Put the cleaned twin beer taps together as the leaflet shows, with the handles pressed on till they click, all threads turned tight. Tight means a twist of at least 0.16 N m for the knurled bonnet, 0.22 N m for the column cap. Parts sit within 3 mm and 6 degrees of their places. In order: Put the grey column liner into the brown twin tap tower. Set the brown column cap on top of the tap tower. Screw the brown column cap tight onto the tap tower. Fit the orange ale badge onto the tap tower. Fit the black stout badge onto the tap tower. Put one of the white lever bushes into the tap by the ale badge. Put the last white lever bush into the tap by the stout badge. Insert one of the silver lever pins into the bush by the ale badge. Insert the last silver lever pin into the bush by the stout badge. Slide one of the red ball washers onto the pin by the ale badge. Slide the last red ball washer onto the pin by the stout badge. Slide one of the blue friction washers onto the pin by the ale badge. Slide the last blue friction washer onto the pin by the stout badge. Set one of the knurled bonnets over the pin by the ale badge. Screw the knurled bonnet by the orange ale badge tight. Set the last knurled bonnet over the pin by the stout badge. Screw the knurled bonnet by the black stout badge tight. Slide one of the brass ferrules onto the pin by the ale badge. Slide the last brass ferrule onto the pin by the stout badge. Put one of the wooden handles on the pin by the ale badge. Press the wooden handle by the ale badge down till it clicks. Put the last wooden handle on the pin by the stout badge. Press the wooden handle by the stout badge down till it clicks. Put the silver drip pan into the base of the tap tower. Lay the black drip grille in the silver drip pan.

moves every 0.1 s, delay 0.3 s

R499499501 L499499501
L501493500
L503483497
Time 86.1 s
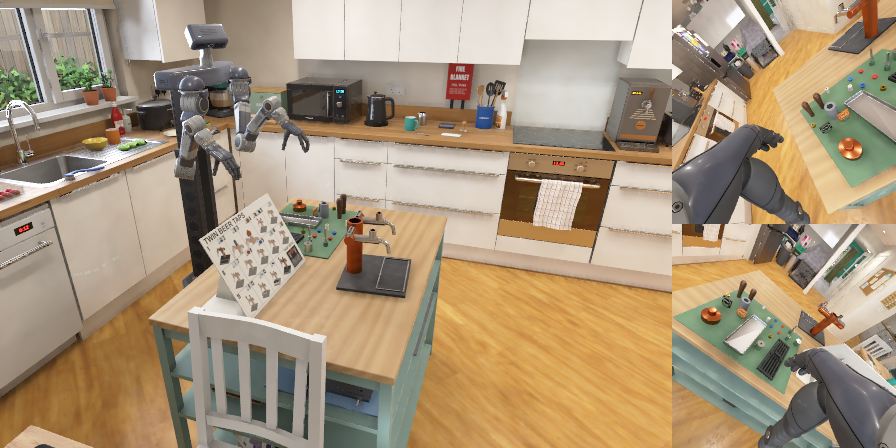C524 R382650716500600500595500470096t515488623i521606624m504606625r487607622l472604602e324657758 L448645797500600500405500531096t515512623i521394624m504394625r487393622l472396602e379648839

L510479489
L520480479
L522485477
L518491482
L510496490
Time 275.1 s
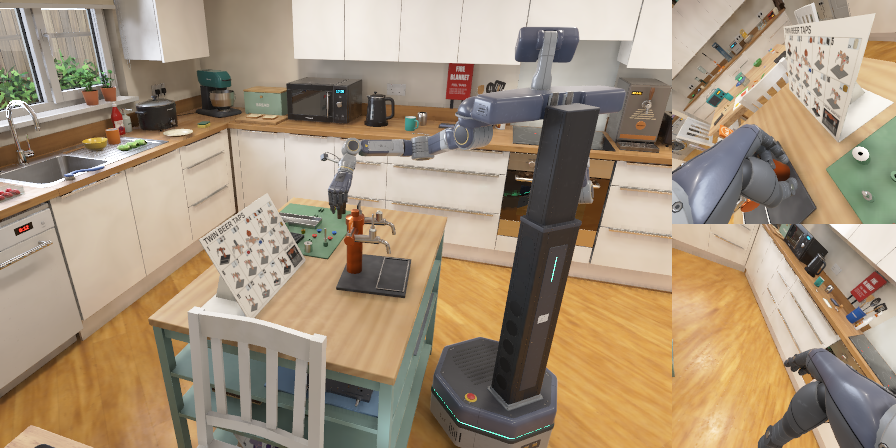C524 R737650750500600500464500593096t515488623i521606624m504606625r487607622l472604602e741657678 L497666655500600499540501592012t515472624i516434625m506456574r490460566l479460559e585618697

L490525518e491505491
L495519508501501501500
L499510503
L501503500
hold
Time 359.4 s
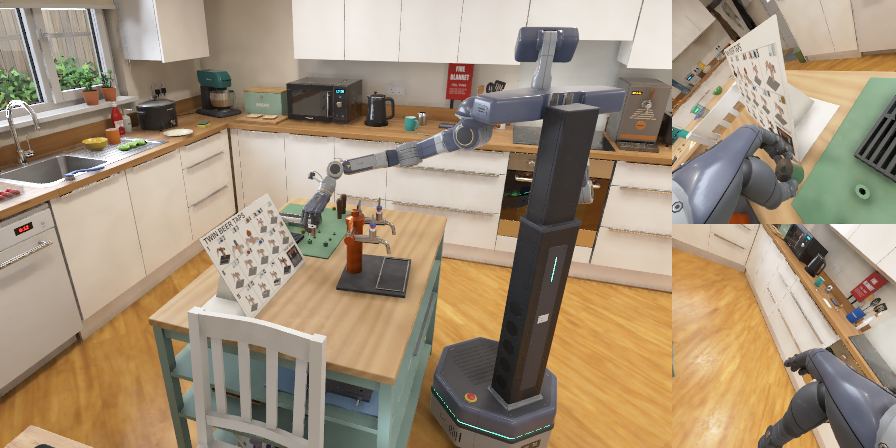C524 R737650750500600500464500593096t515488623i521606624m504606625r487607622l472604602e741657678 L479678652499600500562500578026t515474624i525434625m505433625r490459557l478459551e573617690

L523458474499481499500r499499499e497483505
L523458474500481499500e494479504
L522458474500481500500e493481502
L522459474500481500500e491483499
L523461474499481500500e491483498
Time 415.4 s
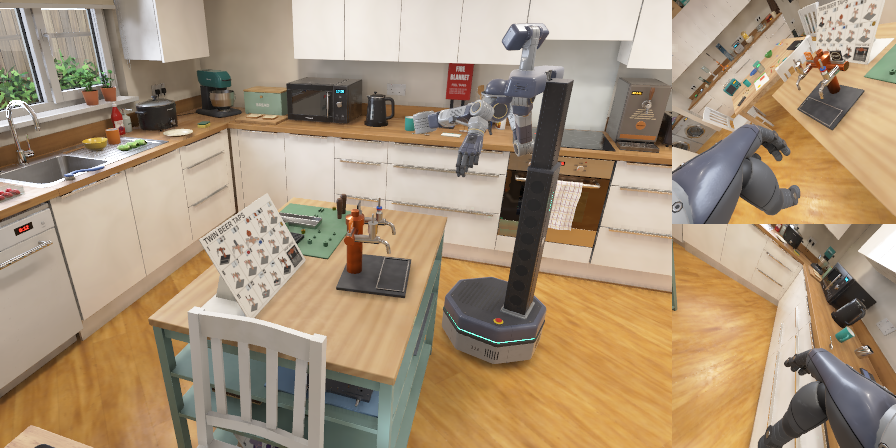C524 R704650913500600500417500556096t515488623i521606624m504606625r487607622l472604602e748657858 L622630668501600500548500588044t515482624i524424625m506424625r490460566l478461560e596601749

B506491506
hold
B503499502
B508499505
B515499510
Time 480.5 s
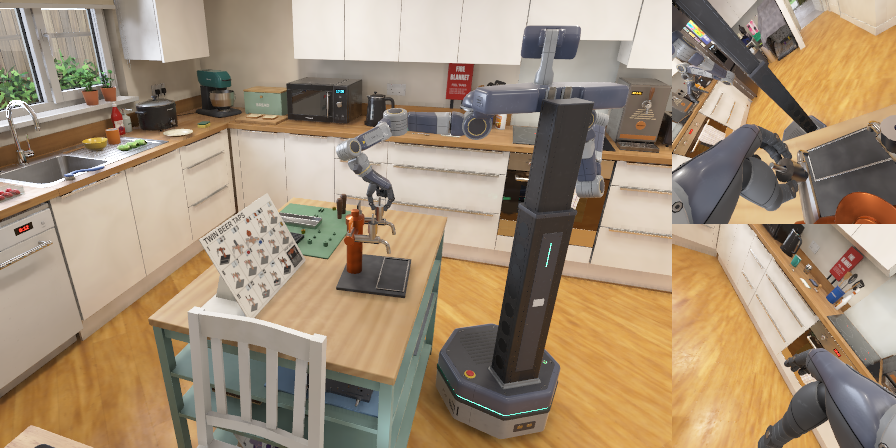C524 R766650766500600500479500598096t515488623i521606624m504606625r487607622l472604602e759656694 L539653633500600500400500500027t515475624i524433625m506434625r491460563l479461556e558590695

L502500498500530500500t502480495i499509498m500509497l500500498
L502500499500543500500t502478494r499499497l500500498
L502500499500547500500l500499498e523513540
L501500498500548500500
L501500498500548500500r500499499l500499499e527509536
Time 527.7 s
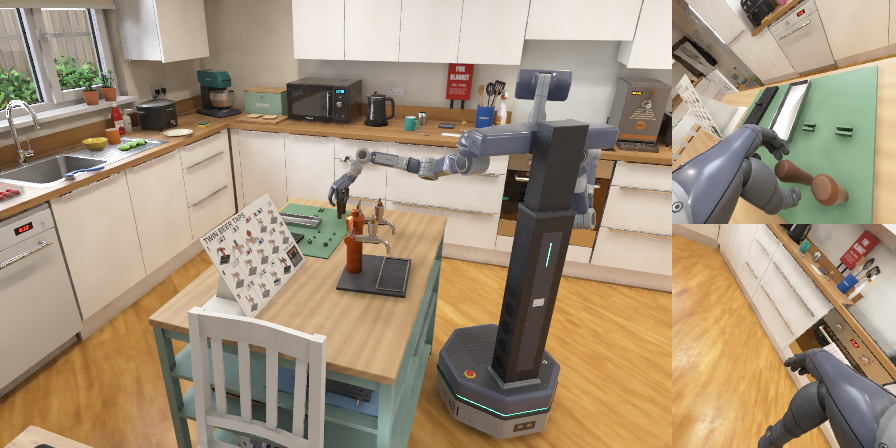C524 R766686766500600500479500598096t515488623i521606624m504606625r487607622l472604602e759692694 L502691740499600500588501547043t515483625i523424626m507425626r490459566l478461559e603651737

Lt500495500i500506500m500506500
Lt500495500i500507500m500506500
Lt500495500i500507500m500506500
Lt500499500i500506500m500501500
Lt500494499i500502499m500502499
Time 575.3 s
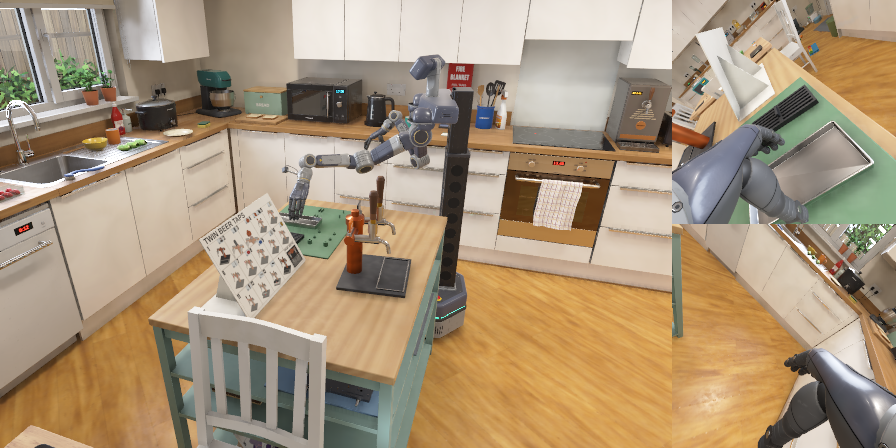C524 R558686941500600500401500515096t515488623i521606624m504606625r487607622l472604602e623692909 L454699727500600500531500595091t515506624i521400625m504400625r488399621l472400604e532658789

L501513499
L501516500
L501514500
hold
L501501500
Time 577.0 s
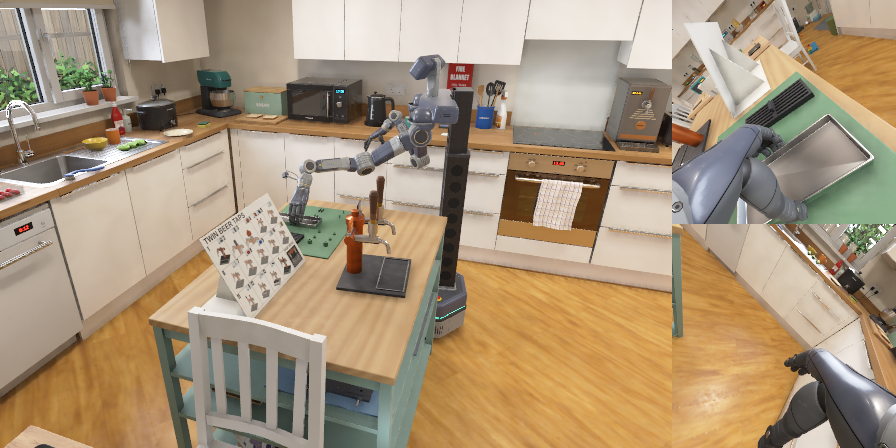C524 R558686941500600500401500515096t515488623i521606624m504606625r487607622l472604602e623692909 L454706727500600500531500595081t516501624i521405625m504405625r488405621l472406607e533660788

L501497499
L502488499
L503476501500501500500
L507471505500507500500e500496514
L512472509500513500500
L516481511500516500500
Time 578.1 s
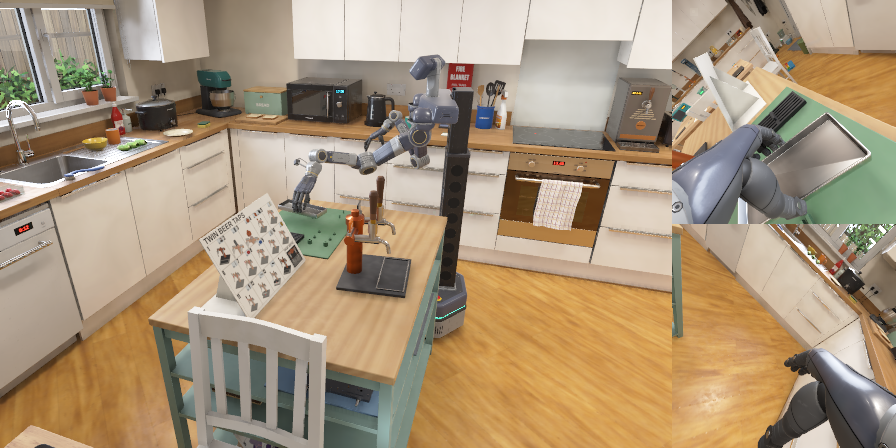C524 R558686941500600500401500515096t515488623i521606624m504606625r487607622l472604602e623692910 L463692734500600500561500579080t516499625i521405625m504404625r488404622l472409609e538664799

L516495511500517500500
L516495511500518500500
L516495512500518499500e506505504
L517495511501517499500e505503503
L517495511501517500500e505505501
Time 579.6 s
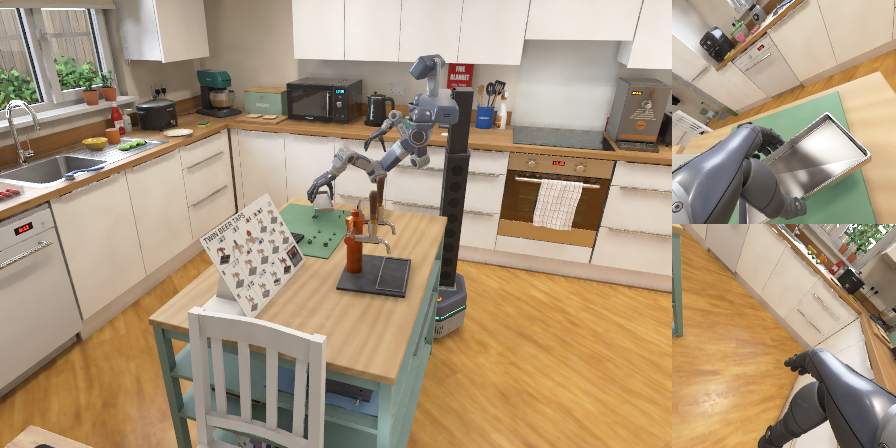C524 R558686941500600500401500515096t515488623i521606624m504606625r487607622l472604602e623692909 L482690749500600500599500515080t515499625i521405625m504404625r488404622l472409609e549676802

B494501498
Lt501462496m501513499 B484502494
B472503490
B461503487
B452504483
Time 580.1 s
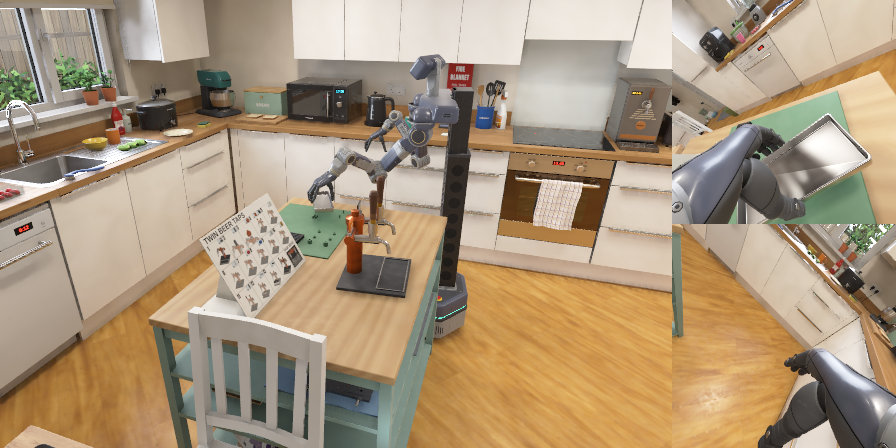C524 R561686941501600500401501515096t515488623i521606624m504606625r487607622l472604602e626692908 L483691749501600500599499514080t514500624i521405625m504405625r488404622l472409609e552675802

B445506481
B440507479
B438507478
Lt502462496i499521500m500513499 B437507477
B438506478
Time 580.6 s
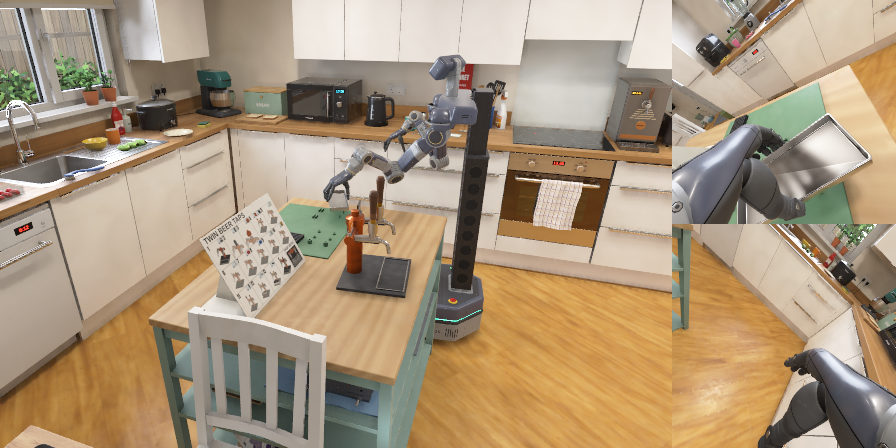C524 R597686938500600500402500522096t515488623i521606624m504606625r487607622l472604602e658692901 L506690751500600500600500507080t514500624i521405625m505405625r488404622l472409609e577676799

B442506479
B447505481
B455505484
B464504488
B474503491
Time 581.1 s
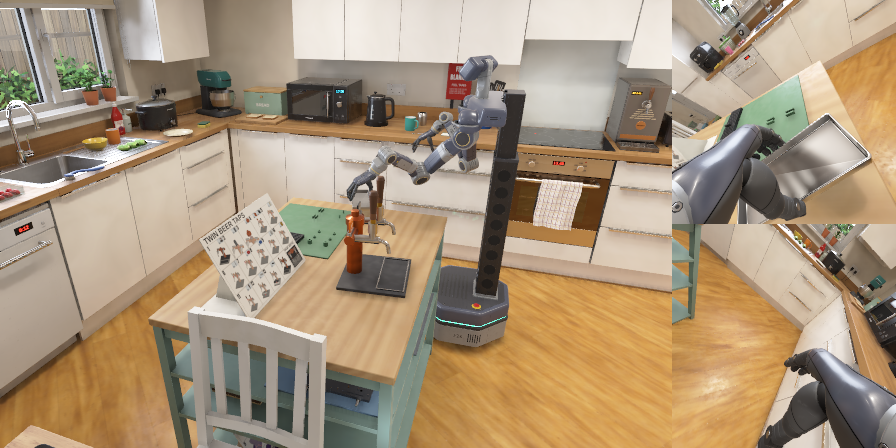C524 R638685931500600500405500530096t515488623i521606624m504606625r487607622l472604602e696692889 L532690753500600500600500499080t515500624i521405625m504405625r488404622l472409609e607675795

B485501494
B494501498
B495507501
B489516502
B481526502
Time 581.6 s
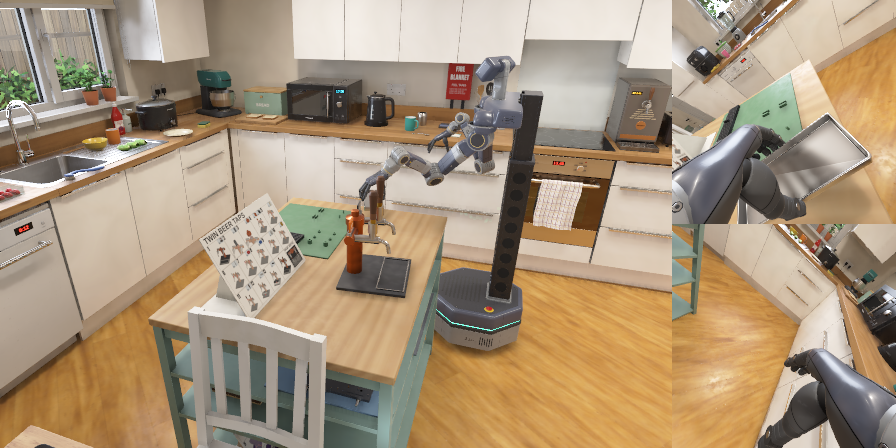C524 R653685927500600500406500533096t515488623i521606624m504606625r487607622l472604602e710692884 L542690752500600500600500496080t515500624i521405625m504405625r488404622l472409609e618675792

B474534503
B469541503
B465546504
B463549504
B462550504
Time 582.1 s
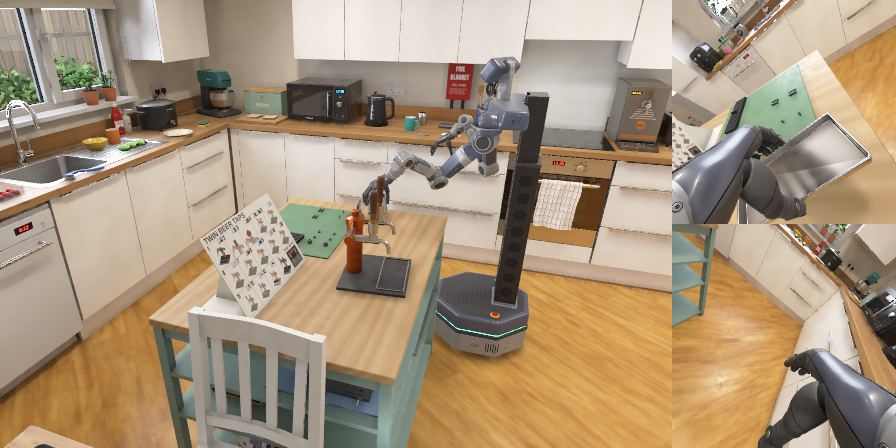C524 R658685908500600500405500532096t515488623i521606624m504606625r487607622l472604602e715692865 L548690732500600500600500497080t515500624i521405625m504405625r488404622l472409609e624676773

B463550504
B464548504
B467544504
B471539503
B477532503
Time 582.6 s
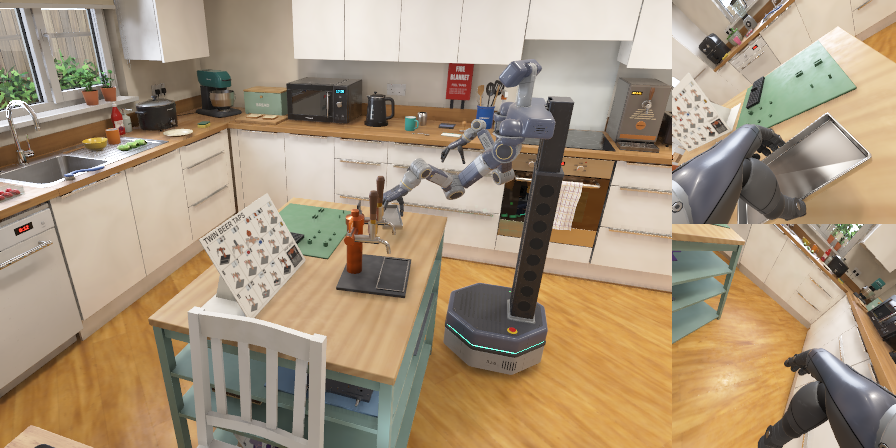C524 R667685872500600500405500530096t515488623i521606624m504606625r487607622l472604602e725692833 L561690694500600500600500499080t515500624i521405625m504405625r488404622l472409609e635675739

R500501502 B483523502
B489514501
hold
hold
hold
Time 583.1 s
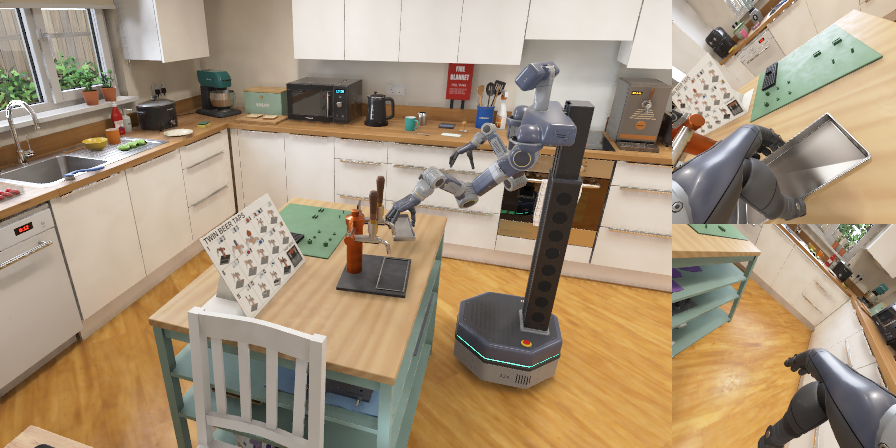C524 R672685855500600500404500530096t515488623i521606624m504606625r487607622l472604602e730692815 L567691676500600500600500500080t515500624i521405625m504405625r488404622l472409609e641675720

hold
hold
hold
hold
hold
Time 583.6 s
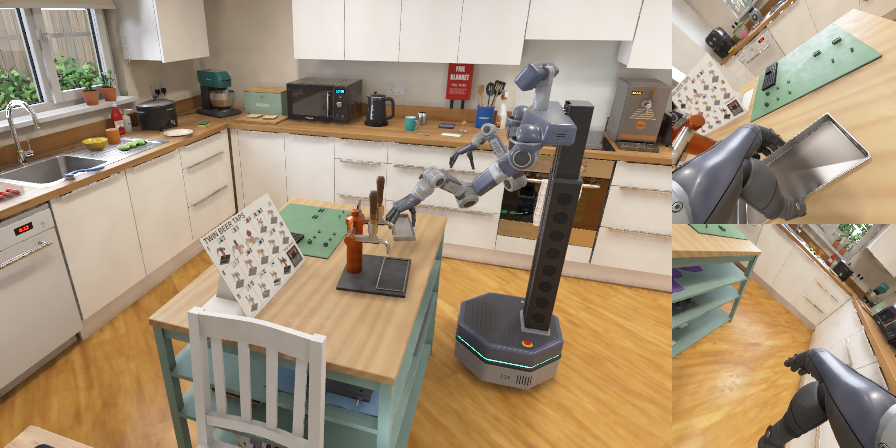C524 R672686856500600500405500530096t515488623i521606624m504606625r487607622l472604602e730692815 L567690677500600500600500499080t515500624i521405625m504405625r488404622l472409609e642675720

L501497500
L501487499
L503476494
L510473481500502500500
L517477466500503500500
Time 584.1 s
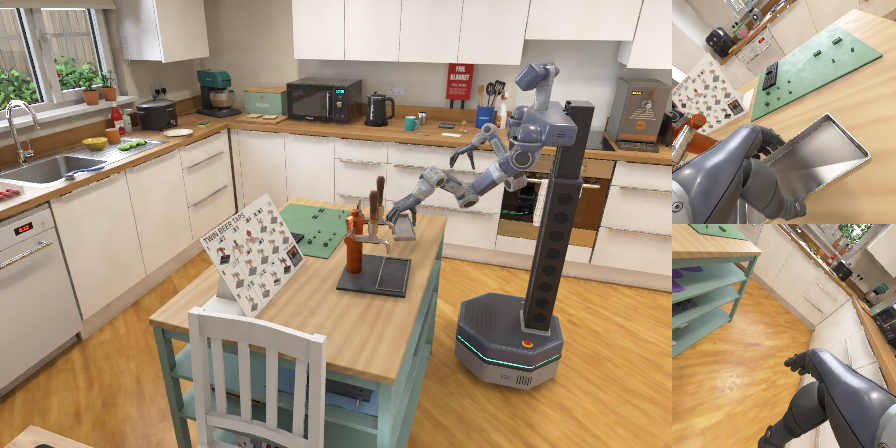C524 R672686856500600500405500530096t515488623i521606624m504606625r487607622l472604602e730692814 L567688677500600500600500499080t515500624i521405625m504405625r488404622l472409609e641675720

L521486457500504500500
L523495453500504500500
L523500452501504500500e485494470
L521500452501505500500e485492467
L516501450500505500500e486491463
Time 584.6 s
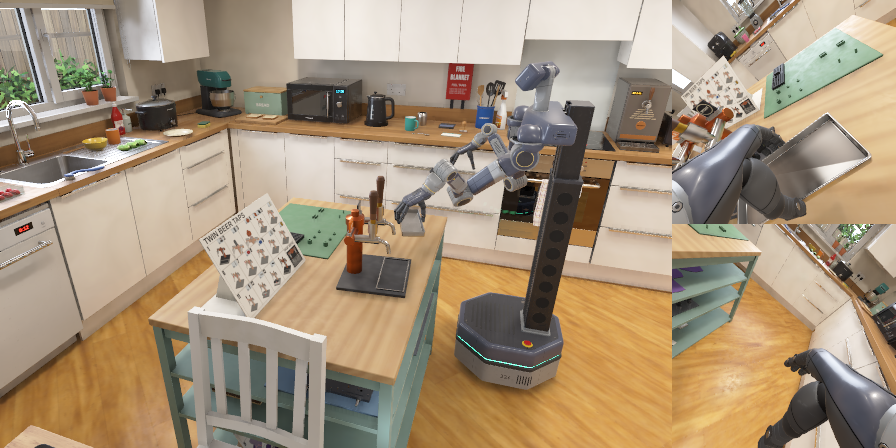C524 R672686856500600500404500530096t515488623i521606624m504606625r487607622l472604602e730692814 L576679659500600500600500494080t515500624i521405625m504405625r488404622l472409609e631670709

L511502449499504500500e488490460
L502504450500504500500e490488459
L492506451500504500500e491486459
L481508454500504500500e493483461
L472510459499504500500e495481464
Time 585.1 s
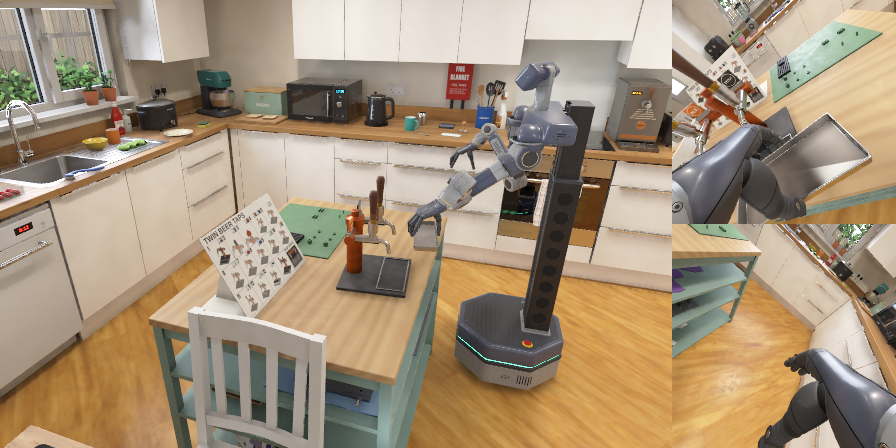C524 R672686856500600500405500530096t515488623i521606624m504606625r487607622l472604602e730692814 L583681631500600500599500485080t515500624i521405625m504405625r488404622l472409609e624665688

L468513463499503501500e498481465
L468516468499502501500e500481467
L471516483499501501500
L473516499
L472512507499500501500
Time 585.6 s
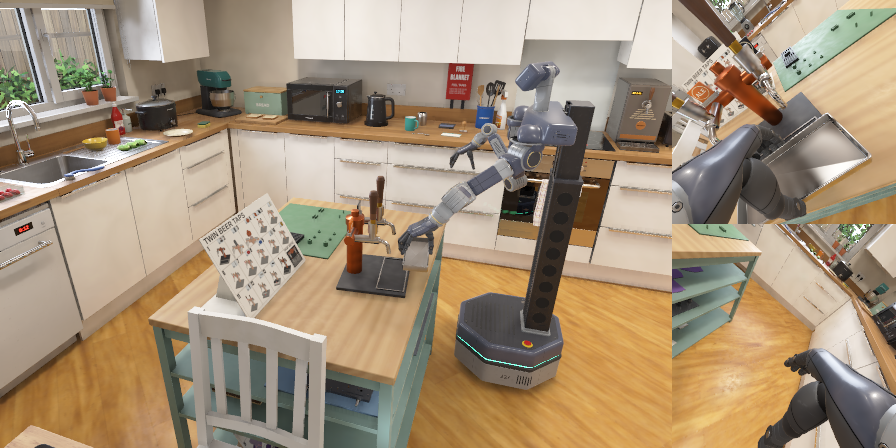C524 R672685856500600500404500530096t515488623i521606624m504606625r487607622l472604602e730692814 L568688609501600501598499478080t515500624i521405625m504405625r488405622l472409609e622654666

L472507509
L477507508
L485509505
L493506502
hold
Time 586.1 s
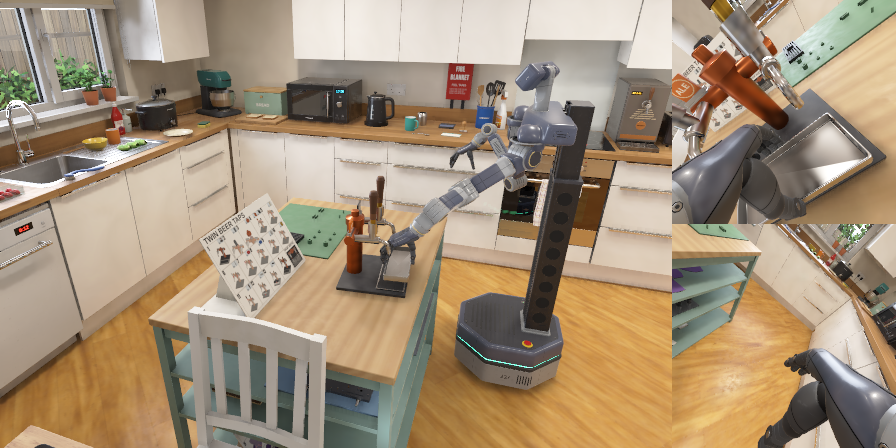C524 R672686856500600500405500530096t515488623i521606624m504606625r487607622l472604602e730692814 L554695610501600500597499478080t515500624i521405625m504405625r488405622l472409609e622650662

L501498501
hold
hold
hold
L501499502
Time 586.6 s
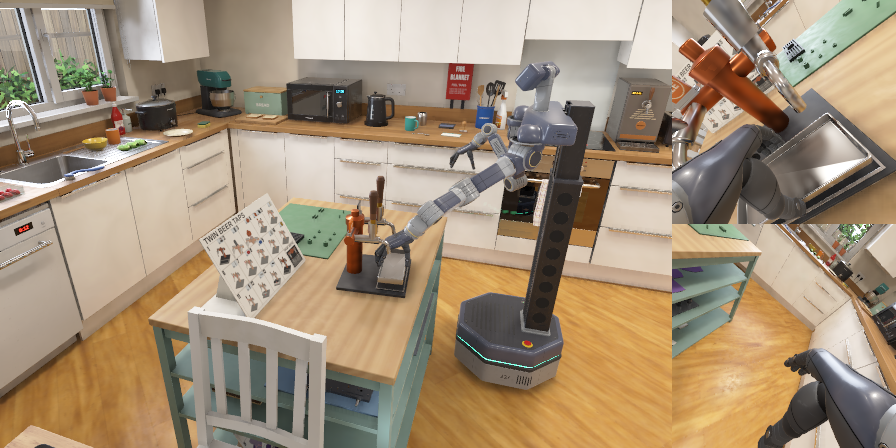C524 R672685856500600500405500530096t515488623i521606624m504606625r487607622l472604602e730692814 L552697610500600500598500478080t515500624i521405625m504405625r488405622l472409609e622650662

hold
Lm500513499r501505500
hold
hold
L503503501500501501500
L503508501500501502500
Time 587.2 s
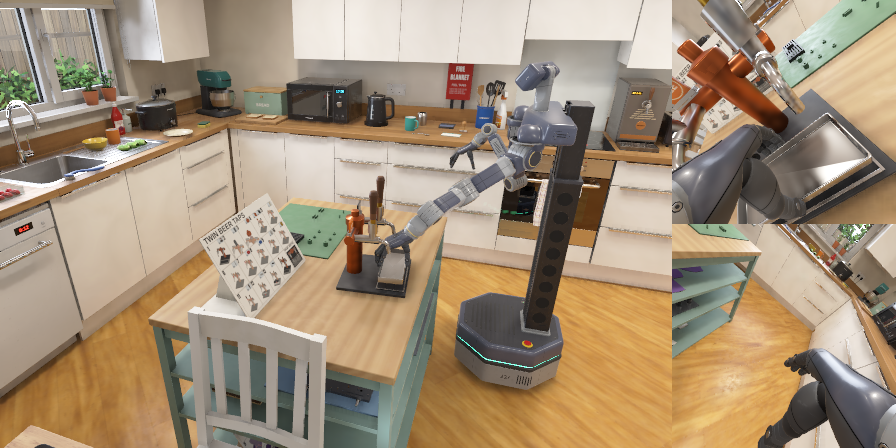C524 R672685856500600500405500530096t515488623i521606624m504606625r487607622l472604602e730692814 L551697611500600500598500478080t515500624i521405625m504405625r488405622l472409609e622650662

L502510501
L501509501
L502508501
L502505501
L501502500
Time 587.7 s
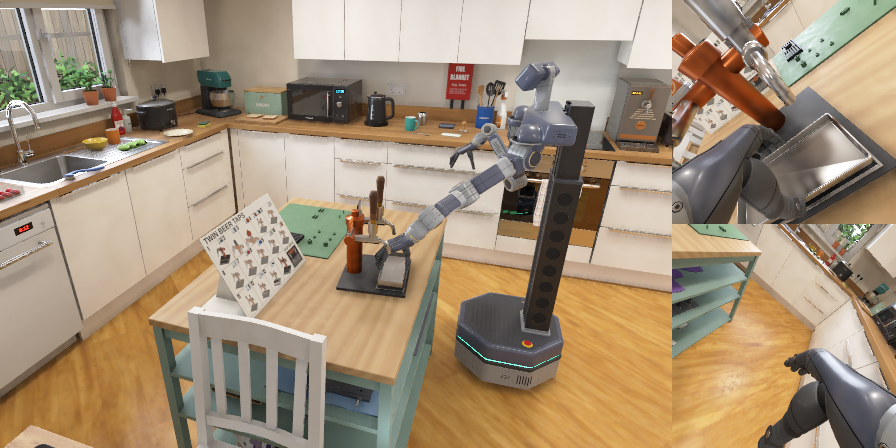C524 R672685856500600500405500530096t515488623i521606624m504606625r487607622l472604602e730692814 L552702611498600500597502477080t515500624i521405625m504405625r488405621l472409609e623652663

hold
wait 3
L501499501
hold
hold
L501500500t500480500i500511501m500506500r500503500
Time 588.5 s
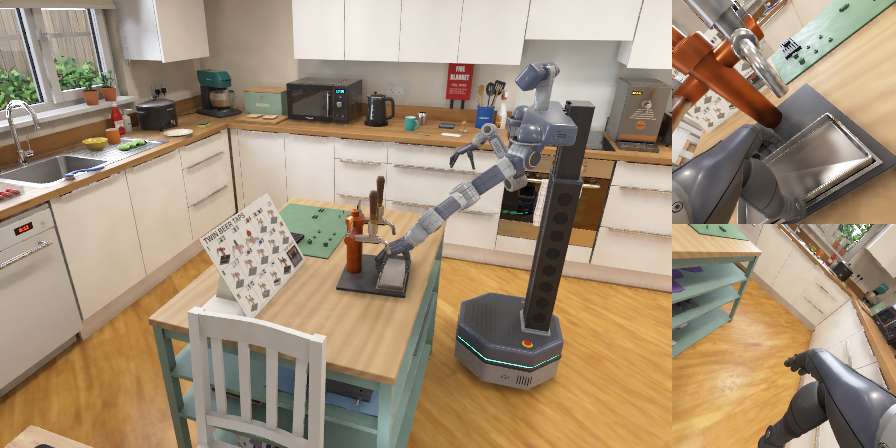C524 R672685856500600500405500530096t515488623i521606624m504606625r487607622l472604602e730692814 L552704611498600500597501477080t515500624i521405625m504405625r488405621l472409609e623653662

Lt499500500i500501500m500501500r500500501
Lt500501500i500498500m500498500r500498500l500499499
Lt500502500i500497500m500497500r500497500l500497499
Lt500502500i500496500m500496500r500496500l500496498
Lt500503500i500496500m500496500l499494498
Lt500503500i500498500m500498500r500498500l500495498
Ll499493497
Li500501500
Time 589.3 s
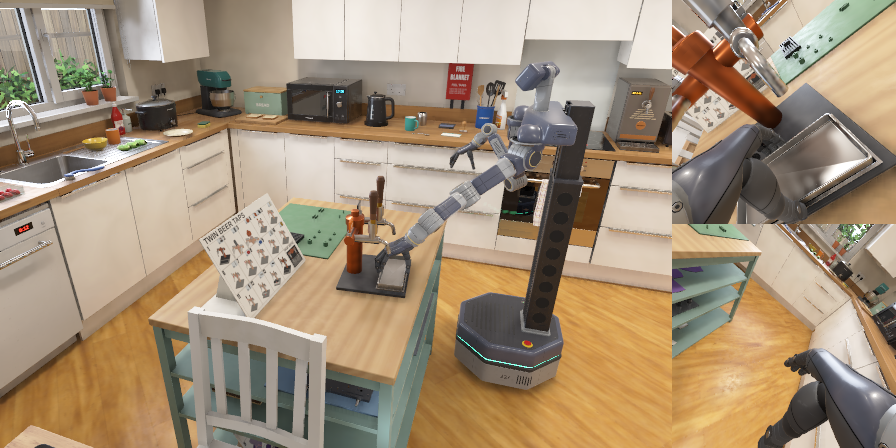C524 R672685856500600500405500530096t515488623i521606624m504606625r487607622l472604602e730692814 L552704611498600500597501477088t515504624i521401625m504401625r488401622l473407608e623653662

hold
L502493500l500499499
L502482500
L508474498500500499500
L518472496
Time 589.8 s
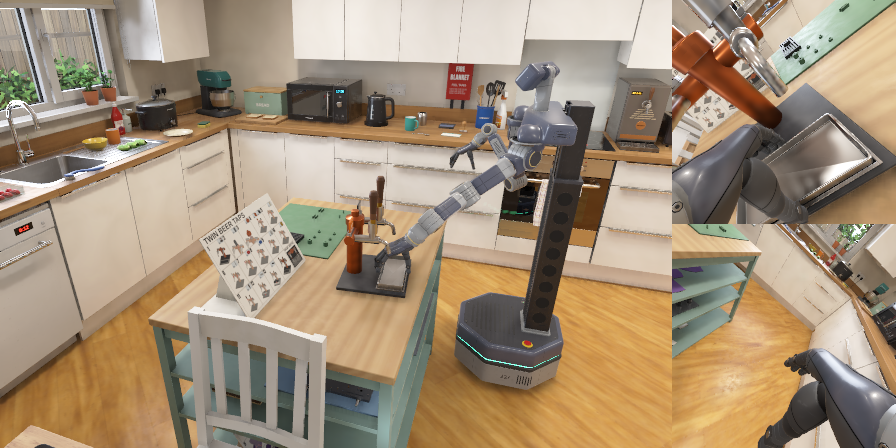C524 R672685856500600500405500530096t515488623i521606624m504606625r487607622l472604602e730692814 L552704611498600500597502477092t515506624i521400625m504400625r488400622l472400605e623653662

L527470493500499499500
L534467492e497498505
L531461495501500500500
L520453499500501501500
L517452507
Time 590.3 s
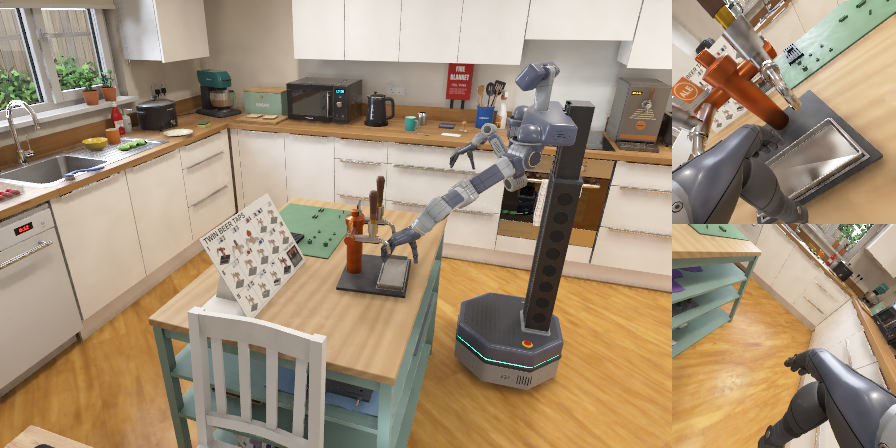C524 R672685856500600500405500530096t515488623i521606624m504606625r487607622l472604602e730692814 L561689609500600500598500478092t515506624i521400625m504400625r488400622l472404606e622652665

L524459516
L528470519501500500500
L525482516
L516491510
L507497504
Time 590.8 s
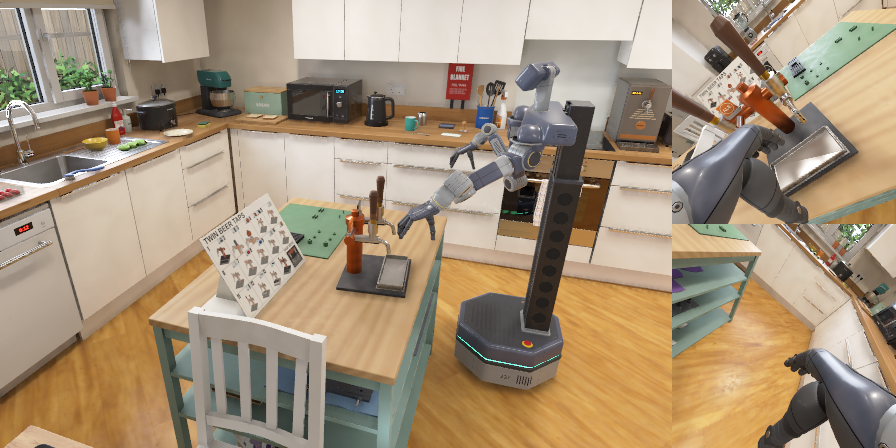C524 R672686856500600500405500530096t515488623i521606624m504606625r487607622l472604602e730692814 L574666612498600499597502477092t515506624i521400625m504400625r488400622l472404606e619648668

L502499501
hold
hold
B501497500
B505490501
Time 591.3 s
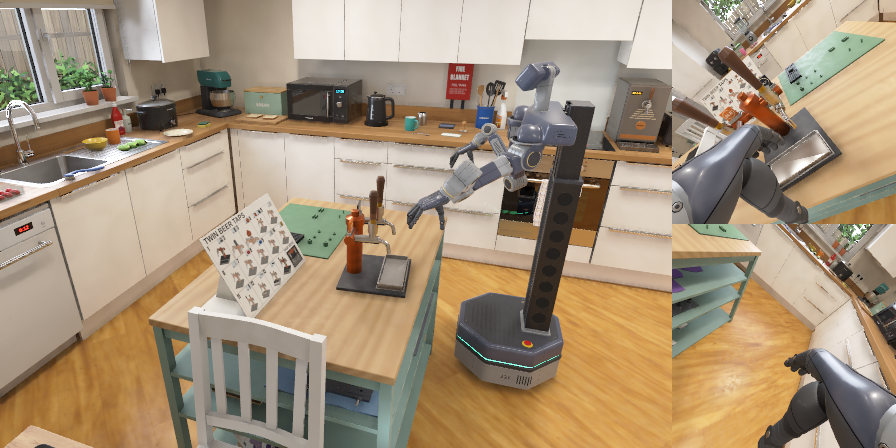C524 R672685856500600500405500530096t515488623i521606624m504606625r487607622l472604602e730692814 L579663616498600500597502477092t515506624i521400625m504400625r488400622l472404606e619649670

B510480503
B515470504
B519461504
B522453505
B525448506
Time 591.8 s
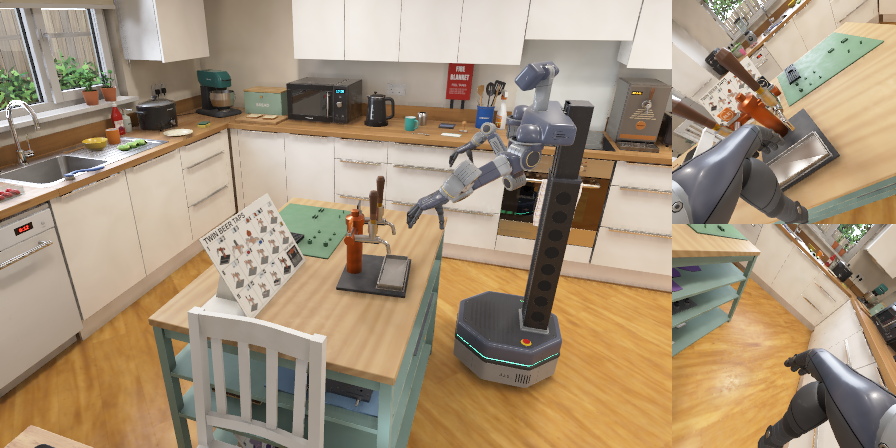C524 R670685861500600500404500529096t515488623i521606624m504606625r487607622l472604602e728692823 L579663621498600501598502478092t515506624i521400625m504400625r488400622l472404606e618649678

B527444507
B527443507
B527443507
B526446506
B524450506
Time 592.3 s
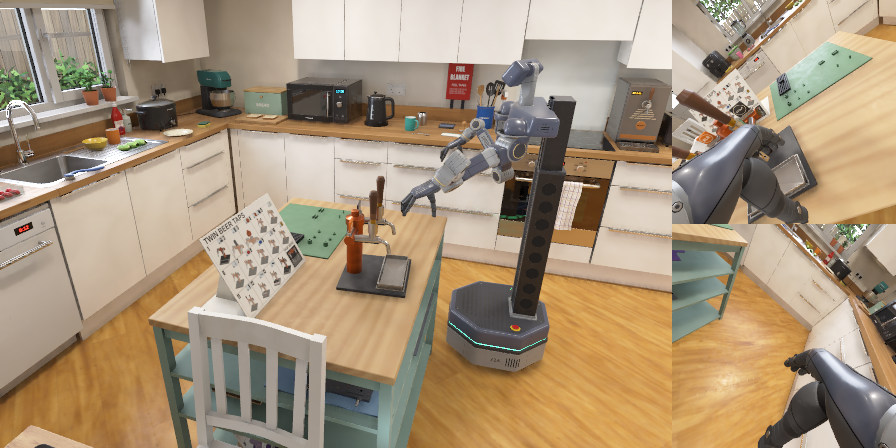C524 R662685892500600500404500527096t515488623i521606624m504606625r487607622l472604602e722692856 L577663649498600500598502480092t515506624i521400625m504400625r488400622l472404606e614649708

B521456505
B518463504
B513473503
B508483502
B504493501
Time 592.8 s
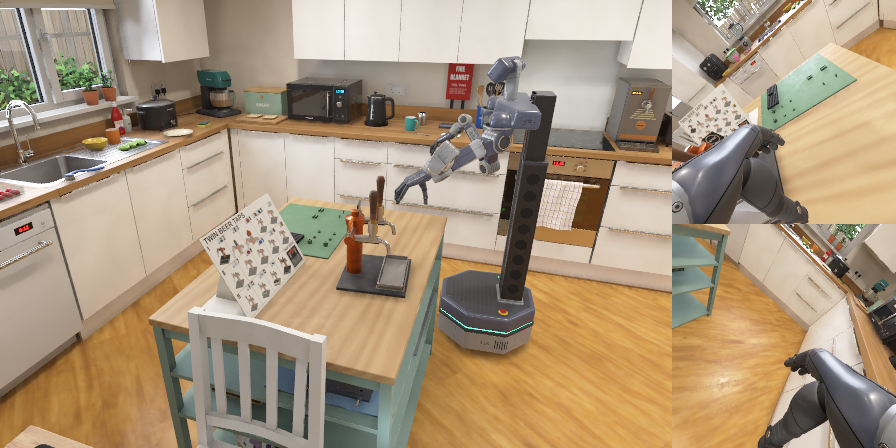C524 R654686921500600500403500525096t515488623i521606624m504606625r487607622l472604602e715692884 L574663677498600500598502482092t515506624i521400625m504400625r488400622l472404606e611649734

B504498501
B509500501
B516499502
B524498503
B531497504
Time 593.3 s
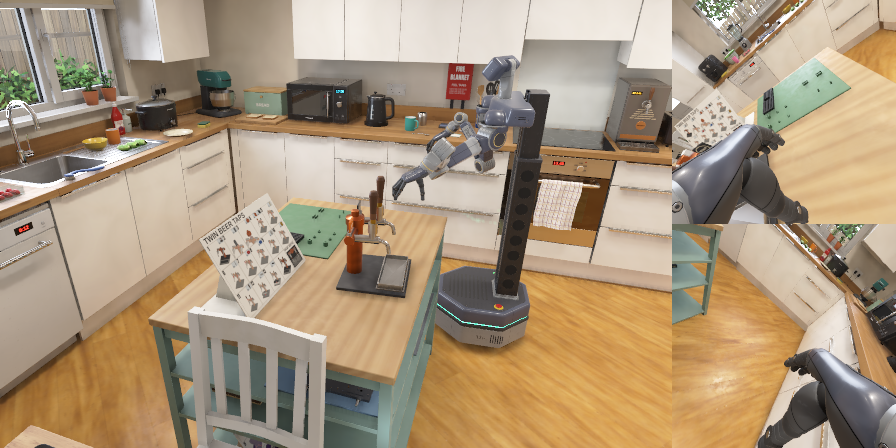C524 R652685928500600500403500524096t515488623i521606624m504606625r487607622l472604602e711692890 L573663683498600500599502483092t515506624i521400625m504400625r488400622l472404606e608649739

B537497504
B542497505
B547496506
B551496506
B555496506
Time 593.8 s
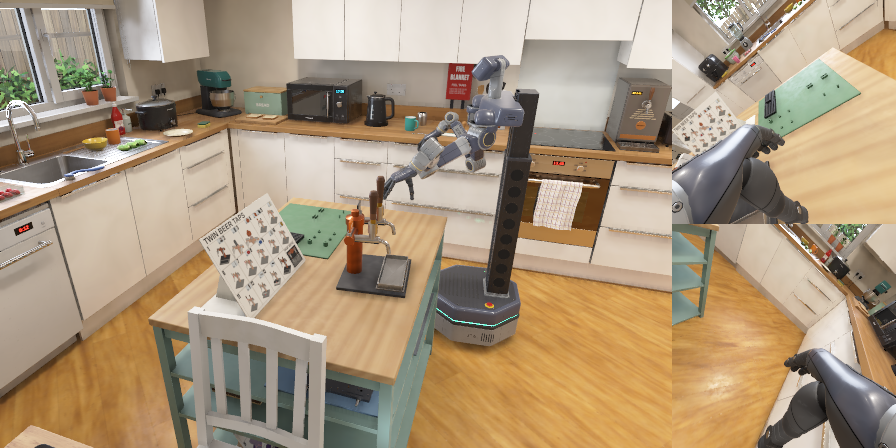C524 R634686932500600500403500523096t515488623i521606624m504606625r487607622l472604602e693692896 L559663686498600500599502484092t515506624i521400625m504400625r488400622l472404606e592649743

B557496507
B559496507
B561496507
B561496507
B560495508
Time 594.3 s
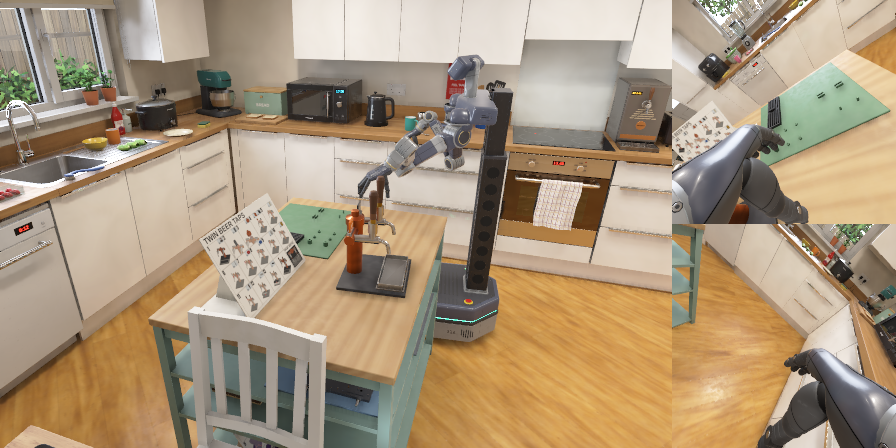C524 R602686939500600500402500520096t515488623i521606624m504606625r487607622l472604602e661692905 L533663692498600500599502487092t515506624i521400625m504400625r488400622l472404606e565649750

B559495507
B557496507
B553497506
B549496506
B545496506
